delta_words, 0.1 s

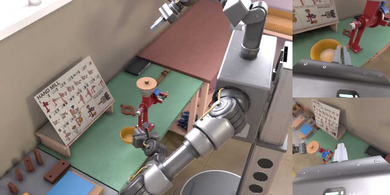R 38 796 1441, -73 65 -22, -29 0 96, 0. L -35 1113 1053, -37 36 86, 93 18 33, 6. Base. Camera 1908, 0 65 76, 100 0 0

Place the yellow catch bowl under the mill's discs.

R right 0 open 1 L right 55 up 1 away 15 tipaway 1 cw 6 tipleft 1 close 3
